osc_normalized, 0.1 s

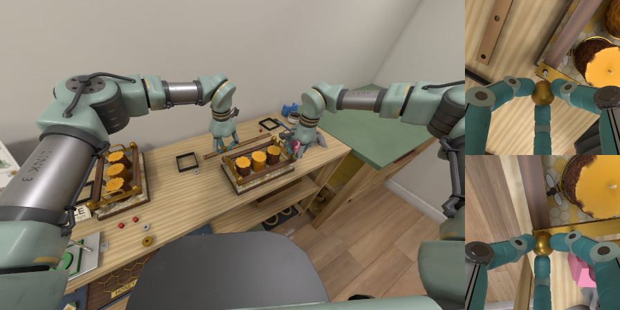R 543 -294 100, 0 0 -100, 96 -28 0, 17, tips 0 -16 146, 15 9 146, -14 7 146. L 567 -1 132, 8 -1 -100, -13 -99 0, 20, tips 0 18 146, 15 -9 146, -15 -9 145. Base. Head -4 45. Camera 108 -7 552, 70 -5 -71, -6 -100 0

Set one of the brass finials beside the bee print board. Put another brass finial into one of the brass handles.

[0.000, 0.000, 0.000, 0.000, 0.000, 0.000, 0.97, 0.000, 0.000, 0.000, 0.000, 0.000, 0.000, 0.000, 0.000, 0.000, -0.048, 0.039, -0.039, 0.021, 0.005, 0.209, 0.94, 0.000, 0.000, 0.000, 0.000, 0.000, 0.000, 0.000, 0.000, 0.000, 0.000, 0.000, 0.000, 0.000, 0.000]
